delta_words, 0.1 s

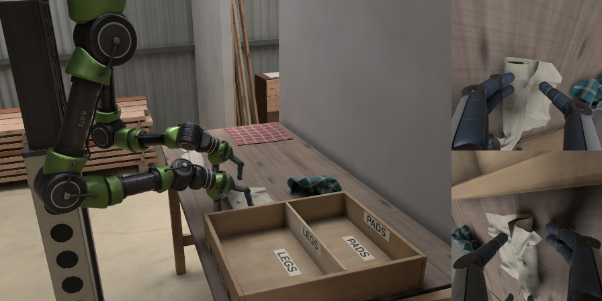R 16 643 1171, 51 85 14, -82 52 -22, 62, tips 0 -40 145, 12 39 147, -12 39 147. L -5 624 1367, 32 94 11, 90 -34 28, 40, tips 0 29 146, 12 -28 147, -12 -28 147. Base. Camera 685, -2 35 94, 100 4 0

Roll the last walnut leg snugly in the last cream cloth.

R right 5 down 4 away 2 open 1t500500500i500500500m500500500 L right 1 down 1 close 1t500500500i500500500m500500500 B500500500
